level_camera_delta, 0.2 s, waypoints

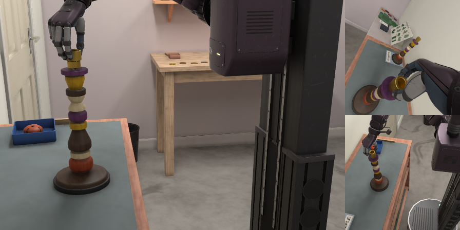R -226 163 977, 0 100 0, -37 0 -93, 32, tips 14 14 105, 20 59 105, 6 59 106, -8 34 55, -18 33 50. Base. Camera 1359, 0 30 95, 100 0 0

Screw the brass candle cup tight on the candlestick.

R500501500500500500484t500514498i499497499m500495498r500500499l500500499 B500500500
